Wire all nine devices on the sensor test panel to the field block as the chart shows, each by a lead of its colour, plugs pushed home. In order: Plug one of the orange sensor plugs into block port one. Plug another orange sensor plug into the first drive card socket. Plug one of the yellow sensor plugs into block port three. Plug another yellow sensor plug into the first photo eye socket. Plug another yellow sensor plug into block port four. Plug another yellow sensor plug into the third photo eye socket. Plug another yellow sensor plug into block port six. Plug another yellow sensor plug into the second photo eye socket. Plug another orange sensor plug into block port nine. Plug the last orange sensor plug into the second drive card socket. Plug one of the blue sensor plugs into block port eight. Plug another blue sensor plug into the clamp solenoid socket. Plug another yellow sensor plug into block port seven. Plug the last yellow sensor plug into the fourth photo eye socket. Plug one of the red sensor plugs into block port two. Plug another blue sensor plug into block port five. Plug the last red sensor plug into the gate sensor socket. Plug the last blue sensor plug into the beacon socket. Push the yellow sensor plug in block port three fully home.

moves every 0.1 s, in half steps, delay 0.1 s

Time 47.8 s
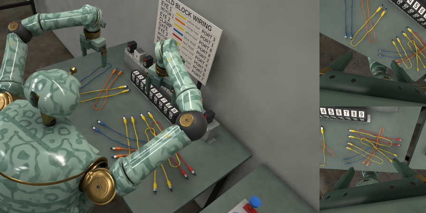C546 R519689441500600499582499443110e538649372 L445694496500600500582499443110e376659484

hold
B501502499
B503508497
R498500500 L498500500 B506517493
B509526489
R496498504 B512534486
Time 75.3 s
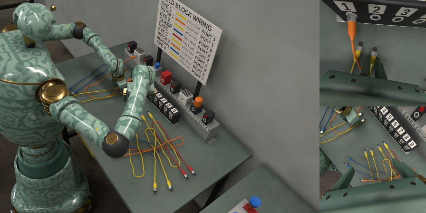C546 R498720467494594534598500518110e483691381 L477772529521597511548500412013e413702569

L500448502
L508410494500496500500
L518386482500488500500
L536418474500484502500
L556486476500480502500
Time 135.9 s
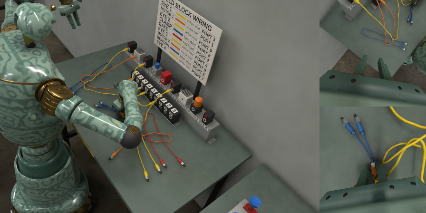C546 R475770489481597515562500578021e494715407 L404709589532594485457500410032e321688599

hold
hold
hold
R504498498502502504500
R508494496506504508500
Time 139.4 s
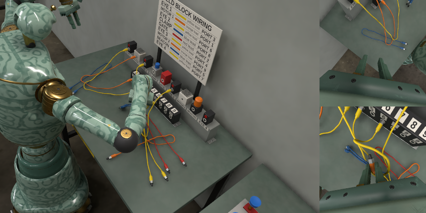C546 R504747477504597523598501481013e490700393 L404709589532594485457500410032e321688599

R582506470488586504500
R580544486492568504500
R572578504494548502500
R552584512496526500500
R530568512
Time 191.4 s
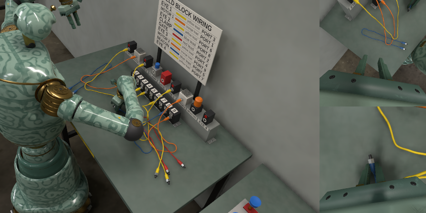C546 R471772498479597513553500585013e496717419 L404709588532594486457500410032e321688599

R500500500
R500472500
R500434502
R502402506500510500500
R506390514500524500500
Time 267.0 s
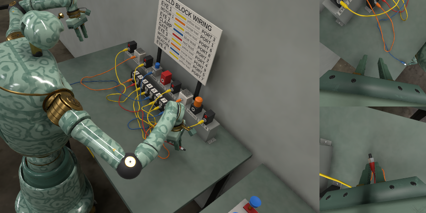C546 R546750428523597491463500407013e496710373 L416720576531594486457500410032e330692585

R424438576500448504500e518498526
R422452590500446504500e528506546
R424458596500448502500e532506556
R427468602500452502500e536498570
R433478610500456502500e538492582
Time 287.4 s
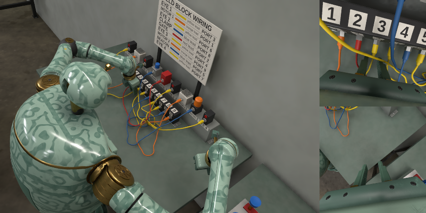C546 R564721384494594534598500518032e551710307 L493765527519597515561500421026e410698521

L522494520
L508494508
hold
hold
hold
L498496502500500500474
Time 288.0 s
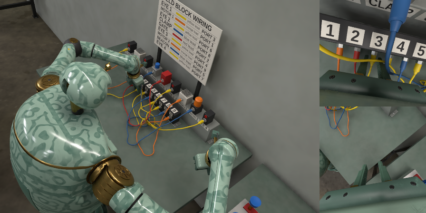C546 R564721384494594534598500518032e551710307 L497765530520597515561500421026e415697521

hold
hold
L500498500
L502498500
L508496506498500504500
L514496512496500506500
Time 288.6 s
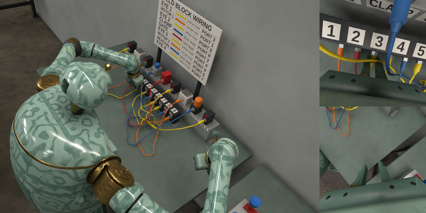C546 R563721384494594534598500518032e551710307 L497764530519597515561500421013e415697521

L514500512504500496500
L514504512512500486500
L508502508508500490500
L504498504500500498500
L504496504498500500500
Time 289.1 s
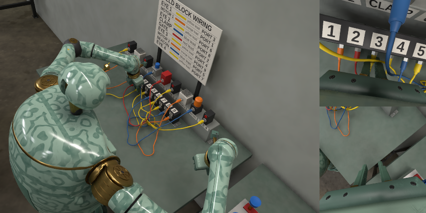C546 R563721383494594534598500518032e551710307 L497764530520597516561500421013e416697521

hold
L506498504
hold
hold
L510498508500498502500
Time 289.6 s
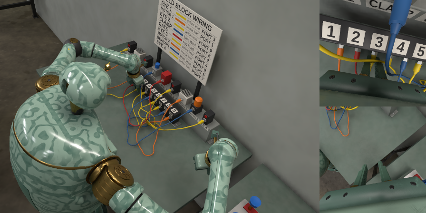C546 R563721384494594534598500518032e551710307 L497764530519597514561500421013e416697521

L514496510498496504500
L516498510500496500500
L516500512504496494500
L514500512506500492500
L512500512506504492500
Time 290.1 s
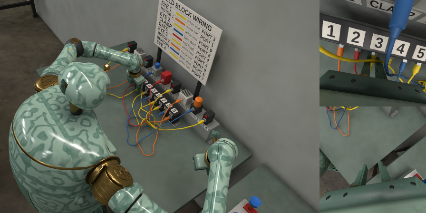C546 R563721383494594534598500518032e551710307 L497764530516598513563500422013e418697521

L508500508504502494500
L506498504502498498500
L506498504
L506498504
hold
hold
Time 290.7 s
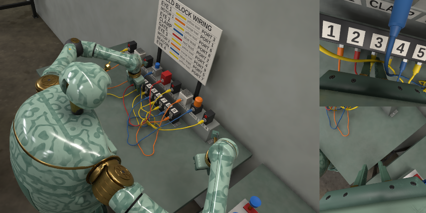C546 R563721383494594534598500518032e551710307 L497764530516598514563501422013e417697521

L506498504502500498510
hold
hold
L498500498500500498500
L492486494
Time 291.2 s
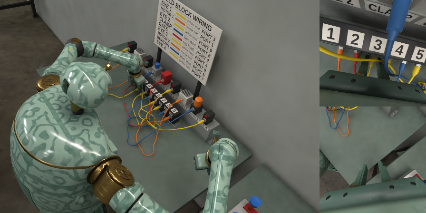C546 R564721384494594534598500518032e551710307 L498764531517597515563501422023e417697521

L482462486500500498500
L476432474502500496500
L474408462504500492500
L484394454508502488500
L500390452512502484500
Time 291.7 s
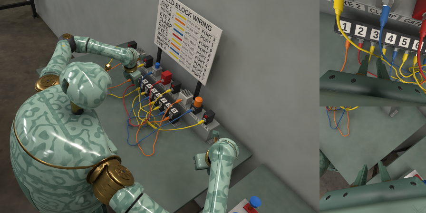C546 R564721384494594534598500518032e551710307 L493748524522596517562499422023e410692521

L516388450516502480509
L524388450518502476500
L524396454518502476500e504456496
L518414462516500480500
L512440474510500486500
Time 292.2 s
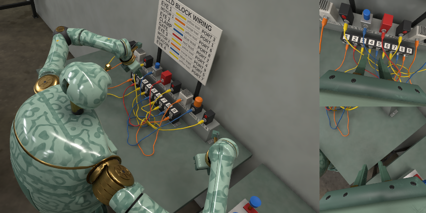C546 R564721384494594534598500518032e551710307 L497720512541586531561500421032e407682520

L506474488
hold
hold
hold
hold
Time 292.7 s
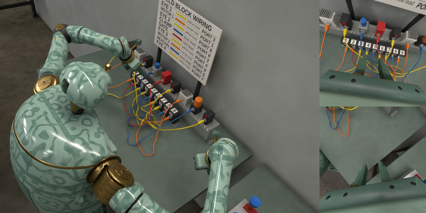C546 R564721384494594534598500518032e551710307 L498715510544583534561499421032e408678519

hold
hold
hold
hold
hold
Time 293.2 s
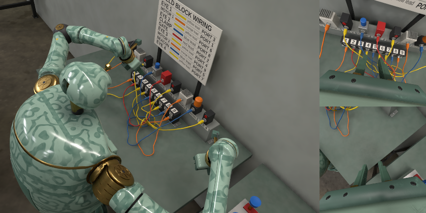C546 R564721384494594534598500518032e551710307 L498715510544583533561499421032e408678519

done
